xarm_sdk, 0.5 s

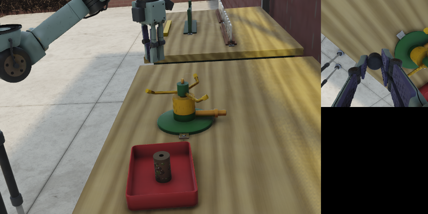R 629 -222 156, 0 0 -100, 36 -93 0, 26. Base. Camera 339 -1166 431, 28 87 -41, 94 -34 -8
arm.set_servo_cartesian([629.0, -222.5, 156.2, -179.7, 0.0, 21.0])
arm.set_gripper_position(183)
base.move(0.0, 0.0, 0.0)

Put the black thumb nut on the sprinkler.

arm.set_servo_cartesian([645.1, -318.2, 167.4, -179.8, 0.0, 41.5])
arm.set_gripper_position(111)
